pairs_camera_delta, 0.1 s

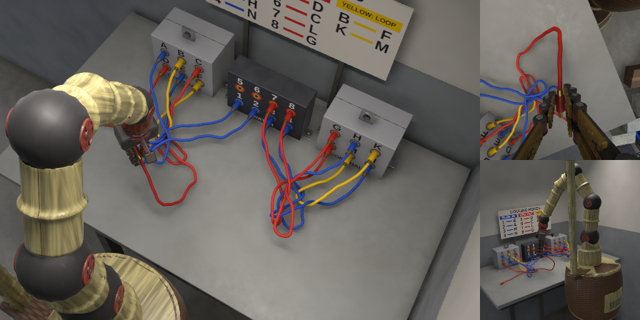R -256 -16 1449, -13 35 93, -86 42 -28, 15. Base. Camera 1450, 2 -50 -87

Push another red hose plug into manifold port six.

position x=+57 y=-12 z=+5 rotation rx=-0.5 ry=+5.4 rz=+7.3 grip=-15 | base forward=+0 left=+0 turn_left=+0.0
